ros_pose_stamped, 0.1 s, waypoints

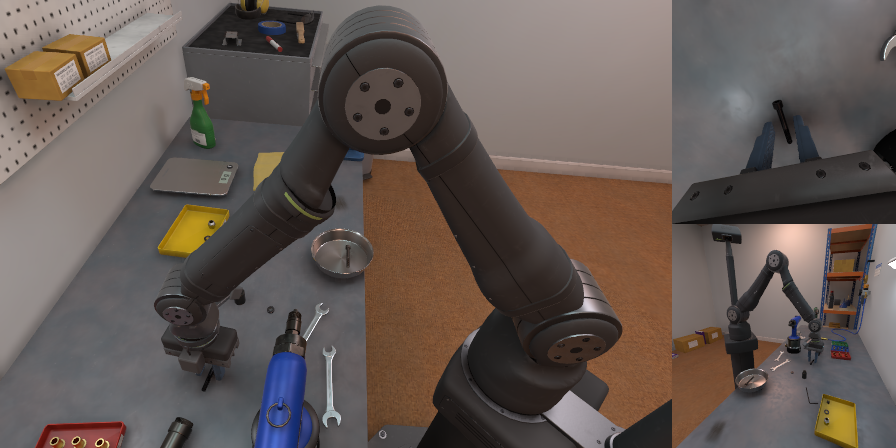R 393 371 17, 0 0 -100, -80 -60 0, 28. Camera 17 471 697, 52 -54 -66, -68 -73 7
pose: {position: {x: 0.3928, y: 0.3713, z: 0.0169}, orientation: {x: -0.893, y: 0.449, z: -0.001, w: 0.000}}
gripper: {position: 0.0284}

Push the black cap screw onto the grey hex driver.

pose: {position: {x: 0.3927, y: 0.3715, z: 0.0149}, orientation: {x: -0.893, y: 0.449, z: -0.002, w: 0.001}}
